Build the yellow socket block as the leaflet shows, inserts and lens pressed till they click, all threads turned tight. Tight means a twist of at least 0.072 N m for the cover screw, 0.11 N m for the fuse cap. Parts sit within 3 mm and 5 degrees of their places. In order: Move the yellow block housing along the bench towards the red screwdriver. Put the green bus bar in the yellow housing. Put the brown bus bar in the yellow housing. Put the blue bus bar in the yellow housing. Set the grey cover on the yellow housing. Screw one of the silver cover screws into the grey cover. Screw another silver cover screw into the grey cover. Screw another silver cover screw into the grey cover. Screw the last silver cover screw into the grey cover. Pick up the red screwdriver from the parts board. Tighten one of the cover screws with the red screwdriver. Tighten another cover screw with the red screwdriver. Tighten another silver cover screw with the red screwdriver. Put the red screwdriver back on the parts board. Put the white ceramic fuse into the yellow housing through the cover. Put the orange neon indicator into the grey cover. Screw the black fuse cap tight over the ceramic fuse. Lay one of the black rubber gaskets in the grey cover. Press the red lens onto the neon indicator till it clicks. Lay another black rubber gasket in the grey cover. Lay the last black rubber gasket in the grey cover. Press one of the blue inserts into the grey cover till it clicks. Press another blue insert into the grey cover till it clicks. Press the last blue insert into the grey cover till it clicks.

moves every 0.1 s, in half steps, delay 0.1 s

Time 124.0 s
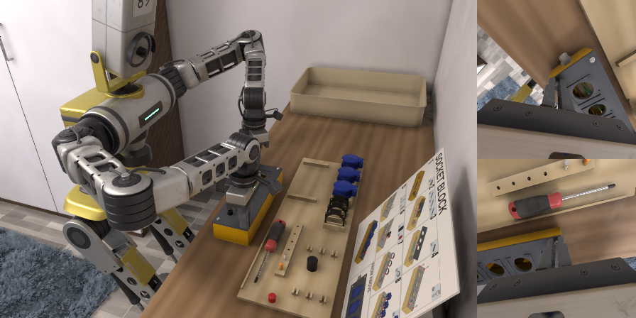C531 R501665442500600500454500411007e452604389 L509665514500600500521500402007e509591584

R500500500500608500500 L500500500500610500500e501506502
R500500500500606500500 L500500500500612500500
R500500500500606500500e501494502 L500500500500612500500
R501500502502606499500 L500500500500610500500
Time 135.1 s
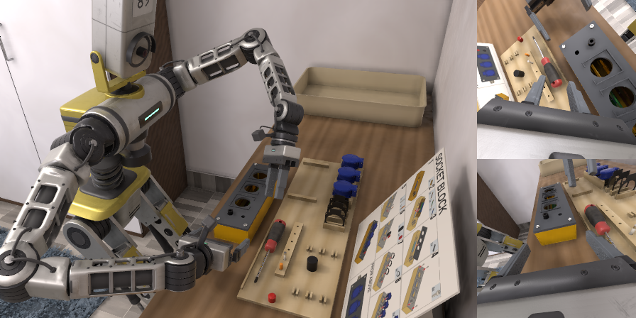C531 R488667435535538586593500462110e398633378 L519654454478580445451540577043e513583550

L506516461511428559500
L505532474507450542500
L502538487503474524500
L502522496501490509500
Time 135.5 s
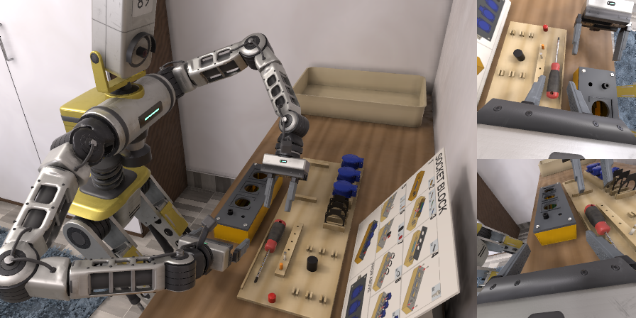C531 R488667435535538586593500462110e398633378 L520658446476575438409503540043e513586542

L500506500
hold
hold
L500500500
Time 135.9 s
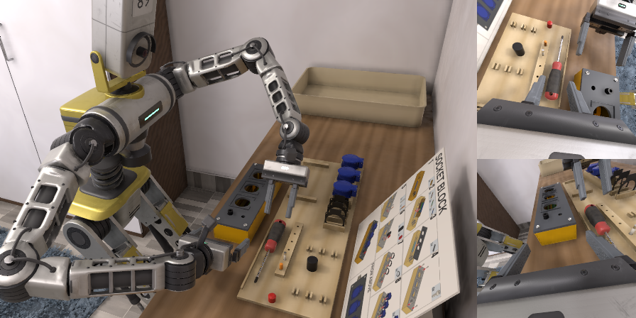C531 R488667435535538586593500462110e398633378 L521661446475574438407500536043e514588542

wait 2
R506508517 L500518500
R512516535 L503536501500502500500
R516518544 L504544502
R517518543 L503540501
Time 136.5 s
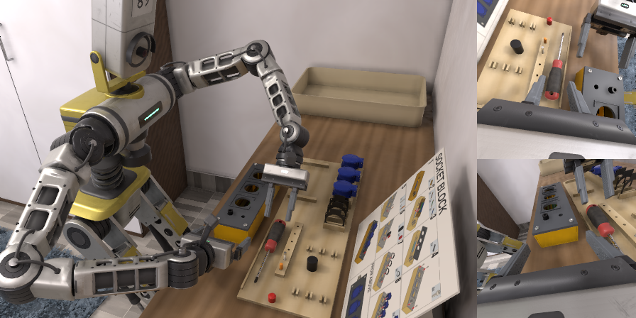C531 R489668439535538586593500462110e400636378 L521665446475574438407500537043e515591541

R515518540 L500534500
R513516532 L500530500
R507508519 L500518500
hold
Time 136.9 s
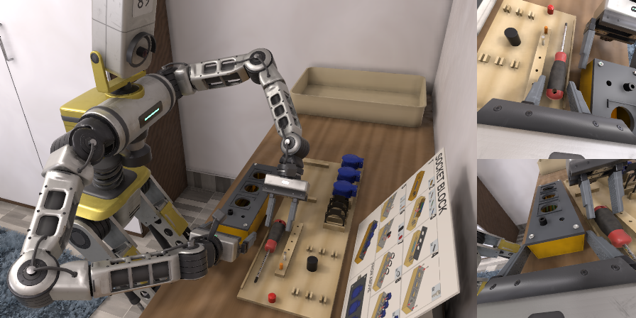C531 R492672447535538586593500463110e405641380 L521672446475574438407500537043e516596540

hold
R500500500500500500460
R500500500500500500460
R500500500500500500460
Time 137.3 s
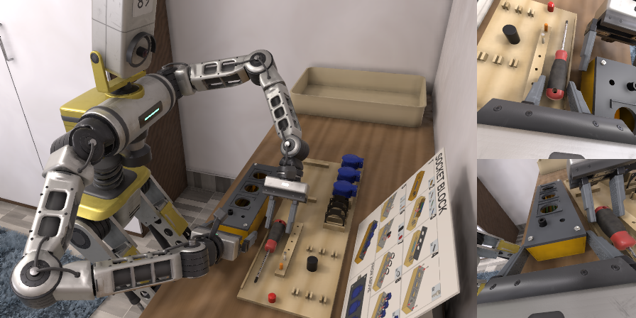C531 R493672448535538586593500462097e405641380 L521673446475574438407500537043e516596540

R500500500500500500490
R500500500500500500490 L500500500500500500460
R500500500500500500490 L500500500500500500460
L500500500500500500465
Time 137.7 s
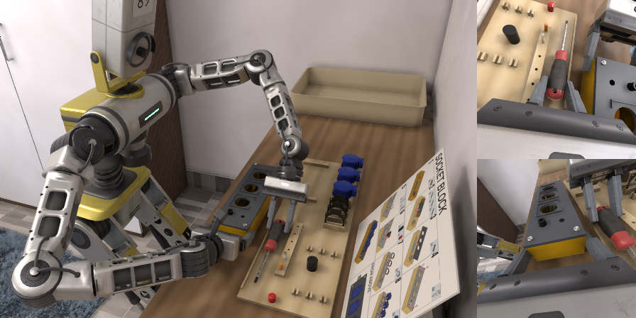C531 R493672448535538586593500462095e405642380 L521673446475574438407500537033e516596540

hold
hold
hold
L500472500
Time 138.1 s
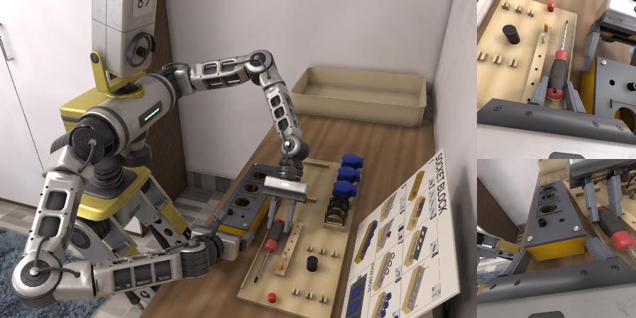C531 R493672448535538586593500462095e405642380 L521673446475574438407500537032e516596540

L503444505
L515426536
L525424567499502498500
L527424578497506495500
